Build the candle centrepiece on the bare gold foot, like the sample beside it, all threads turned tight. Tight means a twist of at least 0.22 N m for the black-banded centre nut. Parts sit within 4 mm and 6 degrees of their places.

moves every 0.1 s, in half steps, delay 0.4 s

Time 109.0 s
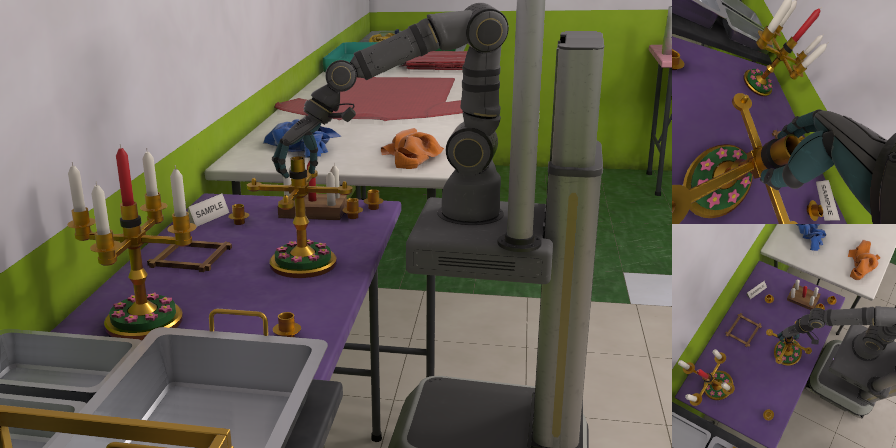C521 R475628667500600500405500469045t513511604i520567605m506568605e574560688

R498500500500512500500
R498500500500514500500t500505500m500495500
R500500500500512500500t500504500i500496500m500495500
R500502502500516500500t500504500i500496500m500495500
R500504502500522500500t500499500i500496500m499500500
R500506502500532500500t500505499i500499500m500497499
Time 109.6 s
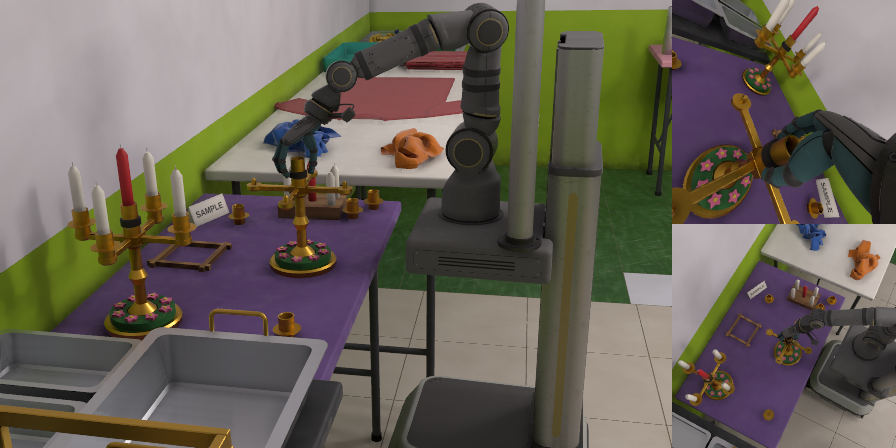C521 R475628667500600500404500472038t513513605i520564605m506565605e574560688

R500506502500538500500t501517496i499494499m499492497
R500506502500542500500t503527492i498489497m500487495
R500506502500544500500t504529491i498486497m499486495
R500506502500544500500i498485496m500485495
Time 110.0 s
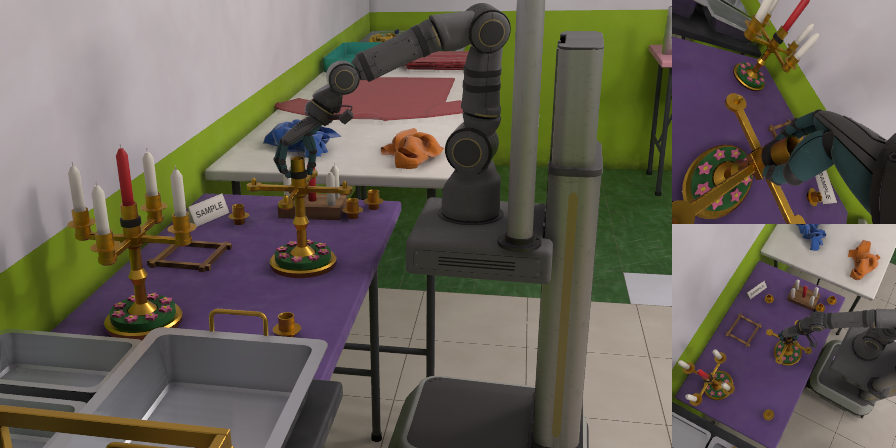C521 R475629667500600500402500483034t512515605i520561605m506562606e575561686

R499504504500544500500e492502475
R499504504500544498500t506529490
R499504504500546498500
R499504504500546500500
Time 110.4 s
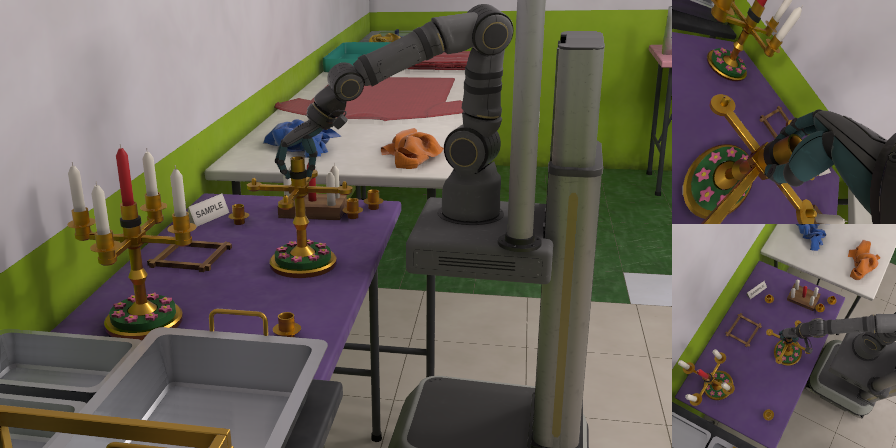C521 R475629667500600500400500508030t511518604i520560605m505561604e575561683

R499504504500544500500
R499504504500534500500t510529490
R499504504500524500500
R499504504500518500500
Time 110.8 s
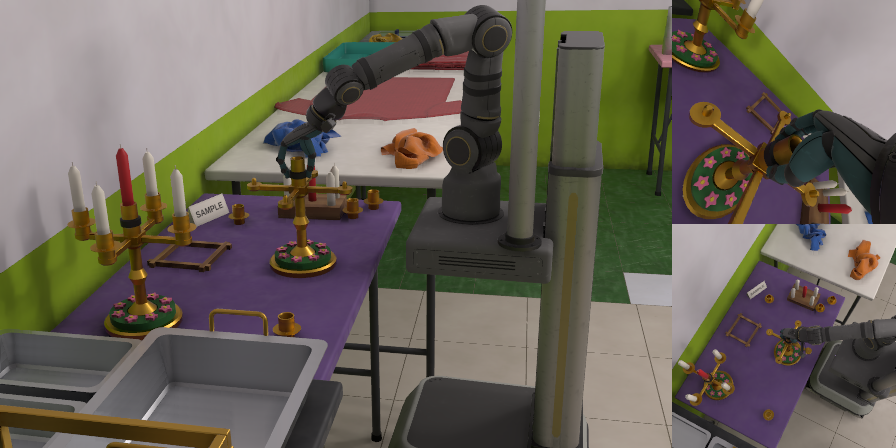C521 R475629667500600501406500535030t509518604i521560605m506561605e573561679

R500504502498516500500t513529490
R500504502499516498500
R500504502500516498500t514529490
R500502502500516500500
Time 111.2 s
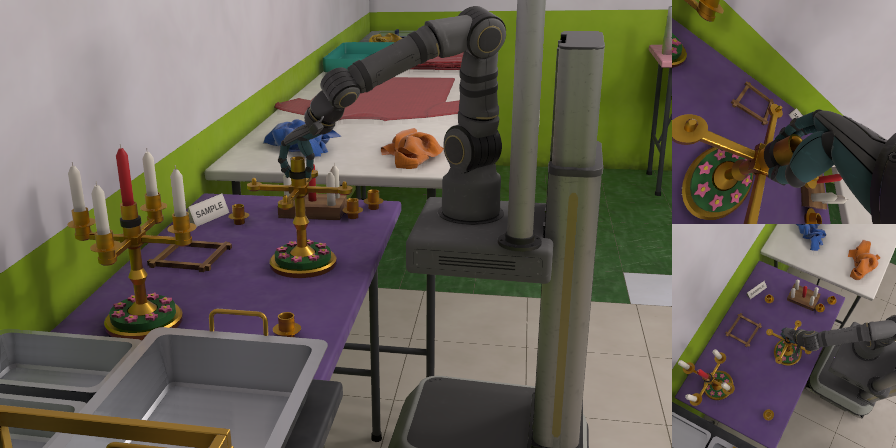C521 R475630667500600501416499555029t507518604i521559605m506560605e570561678

R500502502500516500500t515529490m498485495
R500504502498516500500
R500504502500516500500t516530489
R498500501500496500500
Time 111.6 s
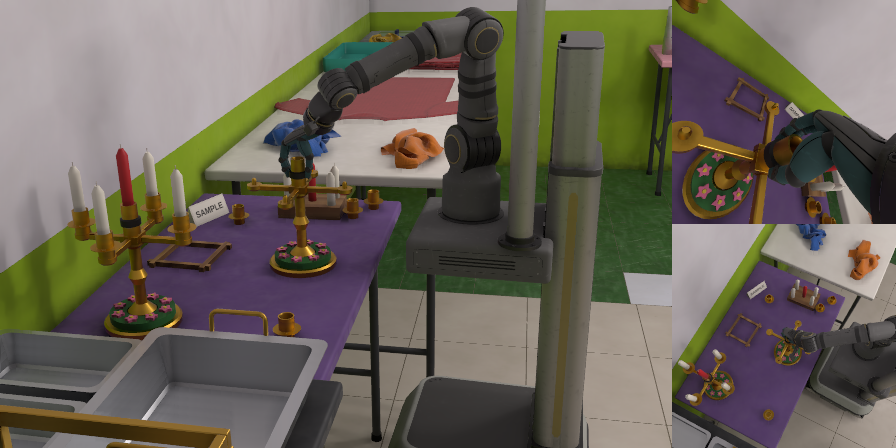C521 R475630667500600501422500563029t507518604i521559605m506560605e568562677

Rt517530489i497486496
hold
hold
hold
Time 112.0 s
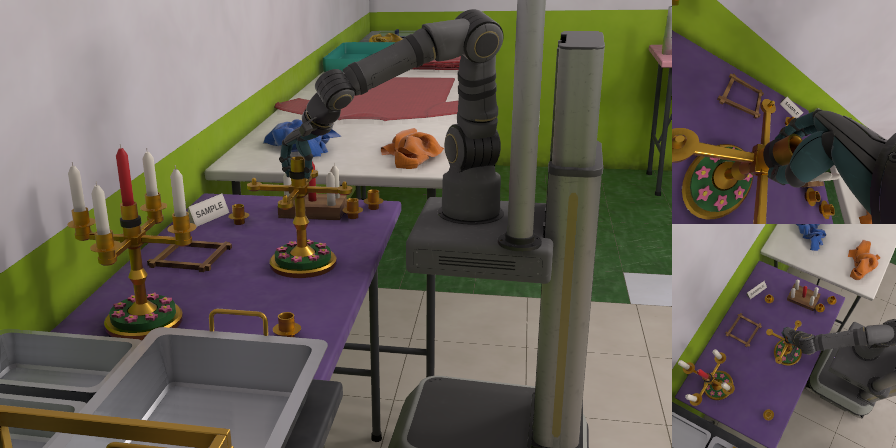C521 R475630667500600501428500569029t507518604i521559605m505560605e568563674

R498500501500500500500t517531489
hold
hold
hold
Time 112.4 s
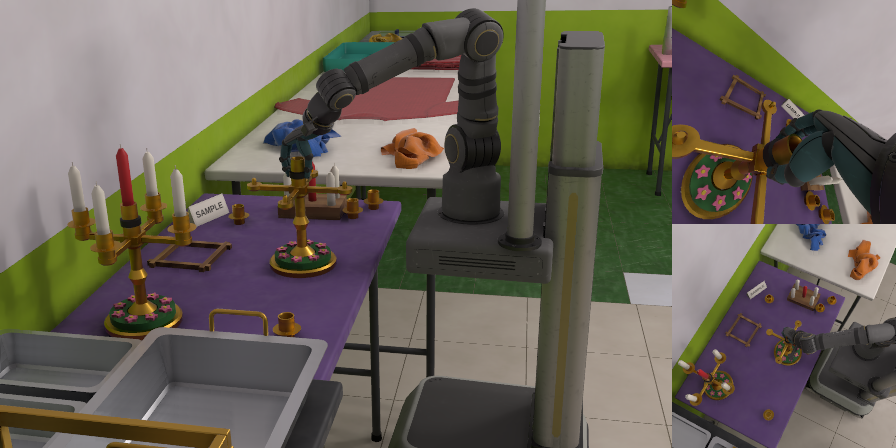C521 R475629667500600501425500566029t509518604i520559605m505560605e568562675

Rt511521494i498490497m500492497
Rt503505500i499498500m500498500
Rt500499500i500501500m500501500
Rt500499500i500502500m500501500
Rt501499500i500502500m500502500
Rt501499500i500503500m500503500
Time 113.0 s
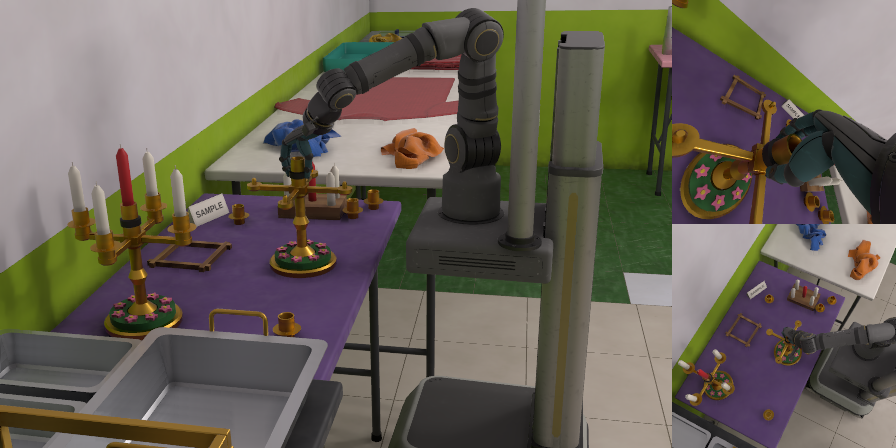C521 R475629667500600501424500565030t510517604i520559605m505559605e568562676

Rt502494500i500507500m500507500
Rt503494500i500506500
Rt503496500i500504500m500504500
Rt502500500
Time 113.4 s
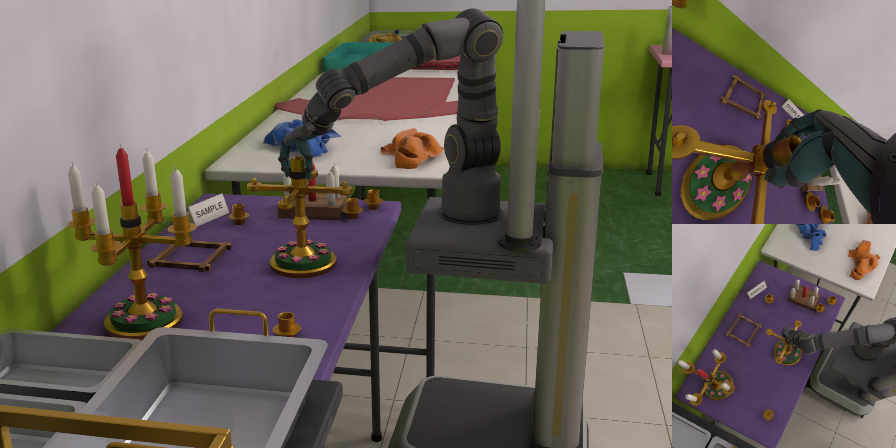C521 R475629667500600501425499566035t509514604i520561605m505562605e568562675

R500494502
R500474502t501502500
R500446500
R500414500m500499500
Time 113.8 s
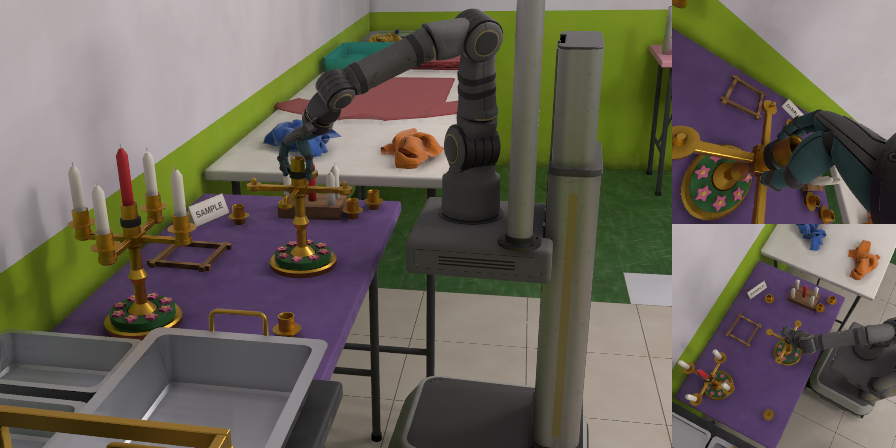C521 R475629667500600501425499566046t512509604i520567605m505568605e568562675

R496400509500498500500t500501500
R479416536500496500500
R461456565498494500500
R446508588498494500500
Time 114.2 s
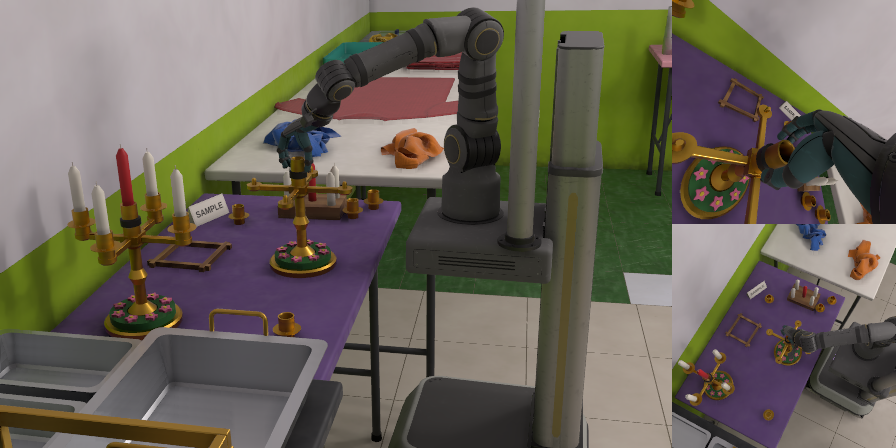C521 R475623667500600501425499566044t513511604i520567605m505568605e569562676

R439548596500492500500e444496593
R439572598500492500500e434506609
R439584596500492500500e433516603
R440584594500494502500e437526588
